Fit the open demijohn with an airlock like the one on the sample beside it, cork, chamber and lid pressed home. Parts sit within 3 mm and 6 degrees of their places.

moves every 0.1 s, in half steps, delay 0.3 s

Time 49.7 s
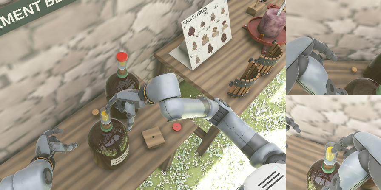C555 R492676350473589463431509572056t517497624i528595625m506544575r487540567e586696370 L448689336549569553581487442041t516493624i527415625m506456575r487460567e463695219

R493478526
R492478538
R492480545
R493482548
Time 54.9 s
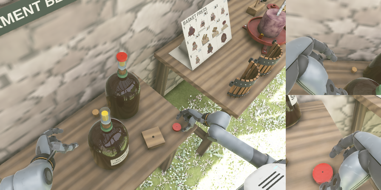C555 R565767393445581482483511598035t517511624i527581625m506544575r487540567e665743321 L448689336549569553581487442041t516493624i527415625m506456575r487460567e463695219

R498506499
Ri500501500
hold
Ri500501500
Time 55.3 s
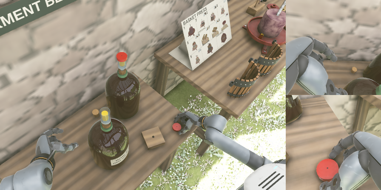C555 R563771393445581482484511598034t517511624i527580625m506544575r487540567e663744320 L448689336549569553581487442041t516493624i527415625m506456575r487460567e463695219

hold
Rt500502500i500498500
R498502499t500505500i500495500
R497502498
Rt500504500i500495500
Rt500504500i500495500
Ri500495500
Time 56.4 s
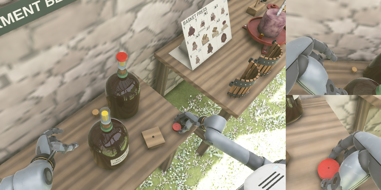C555 R563771392444581482484510598026t517517624i526576625m506544575r487540567e663745320 L448689336549569553581487442041t516493624i527415625m506456575r487460567e463695219

R477454495500498500500m500500497e493496526
R460438491501494503500t501511499i499489498m500500497r500500497
R447430490500492500500m500500497r500500497
R438424486500492500500m500500497r500500497
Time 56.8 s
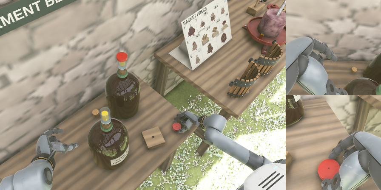C555 R562768392445581482484511598024t516518623i526574625m506544573r487540565e663745321 L448689336549569553581487442041t516493624i527415625m506456575r487460567e463695219

R430418483500490500500t502510499i499491499m500500497r500500497
R430414483500490500500t503511498i499490498m500500497
R433414483500492500500i499489498m500500497r500501497
R434412484499492502500m500500497
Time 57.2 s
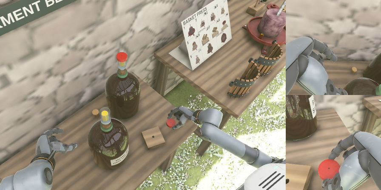C555 R551753389445581479479510597024t516519624i526574625m506544569r487540561e656745331 L448689336549569553581487442041t516493624i527415625m506456575r487460567e463695219

R437412483499490502500
R440412483500492500500m500501498r500501499
R440410483500492500500
R442408484499492502500
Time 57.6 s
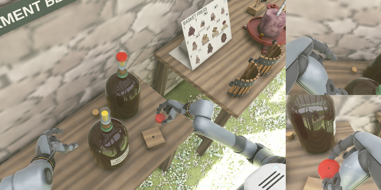C555 R535734385447581476472510595024t517519623i526574625m506544565r487541558e640742347 L448689336549569553581487442041t516493624i527415625m506456575r487460567e463695219

R443406482499492502500e422446550
R443408482502490501500
R441408481502490501500
R442408479500492500500
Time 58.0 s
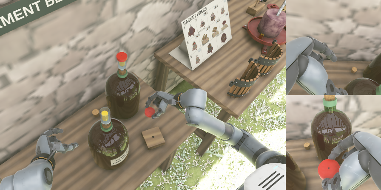C555 R522714381448581472466510593024t517519623i526574625m506545564r487542557e622734359 L448689336549569553581487442041t516493624i527415625m506456575r487460567e463695219

R443410475499490502500t502509499i499490498r500501499
R442414472499488502500t502510499i499489498
R440420471502488501500
R446434472502488501500t501510499i499490498
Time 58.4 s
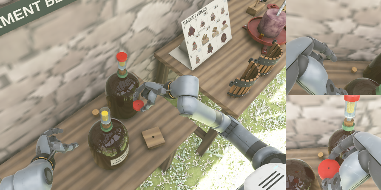C555 R509693377451581469460510591024t517519623i526574625m506545564r487542557e604720368 L448689336549569553581487442041t516493624i527415625m506456575r487460567e463695219

R455450473499488502500i499489498
R468468479499492502500t502509499i499491498
R480482487502494501500t502506499i499494499r500500501
R491492492t502505499i500495499m500500502r500499502
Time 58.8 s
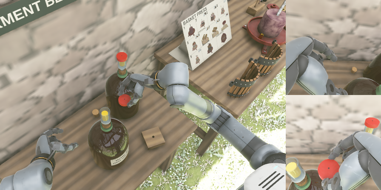C555 R496676370454581465451510587024t517519624i526574625m506545564r486543556e589705369 L448689336549569553581487442041t516493624i527415625m506456575r487460567e463695219

R497498498m500499503r500499503
hold
hold
R496500495t501507499i500493499
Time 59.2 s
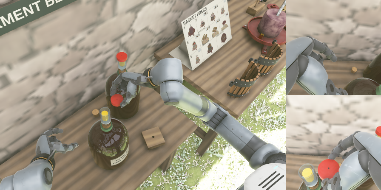C555 R491671367456581462447510584025t517518624i526574625m506545564r486543557e585701368 L448689336549569553581487442041t516493624i527415625m506456575r487460567e463695219

R490502489t501508499i499492499m500500499
R479502481502500501500t501509499i499491498m500501498r500500499
R471504474t501510499i499490498r500501498
R469506470502500501500t501507500i500493499
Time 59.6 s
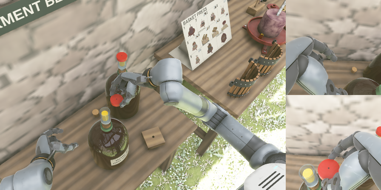C555 R491671367455581462447510584025t517518623i526574625m506544566r487542559e584701368 L448689336549569553581487442041t516493624i527415625m506456575r487460567e463695219

R470508473503500502500t501506499i500495499
R477510480t501505499m500499502r500499501
R485512486r500499502
R494512494
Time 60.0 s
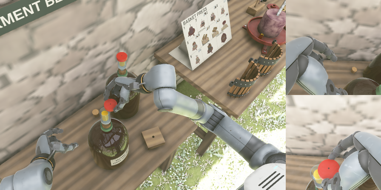C555 R485672361455581463447508584025t517518624i526574625m506545565r486543557e581700366 L448689336549569553581487442041t516493624i527415625m506456575r487460567e463695219

R498510499t501507499i499494499
R500508500t501508499i499493499m500500499
Rt501509499i499492499m500501498r500500498
Rt501510499i499490498
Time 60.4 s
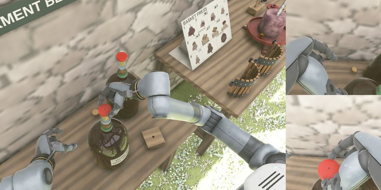C555 R481675358454581464447507584025t517518623i526574625m506544566r487542559e579701365 L448689336549569553581487442041t516493624i527415625m506456575r487460567e463695219

Rt501511499i499489498m500501498r500501498
Rt502511499
Rt502509499i499491499
hold
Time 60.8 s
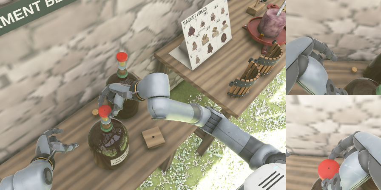C555 R481676358454581464447507584024t517518623i526574625m506545565r487542558e580702364 L448689336549569553581487442041t516493624i527415625m506456575r487460567e463695219

R500502500t502517497i498483496m500499502r500499501
R501504498t503527493i498475492m500499501
R499506497i498474492
R499506497t504528492i498473491m500500499r500501499
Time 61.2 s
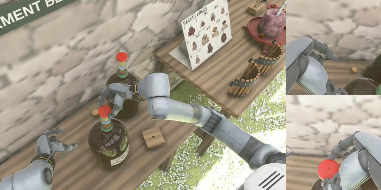C555 R481676358454581464447507584025t517518624i526574625m506545564r486543557e580702364 L448689336549569553581487442041t516493624i527415625m506456575r487460567e463695219

R498508499t505533490i497468488
R497508498t506538487i497463484m500501499
Rt506543483i496459480
Rt507547479i496455476
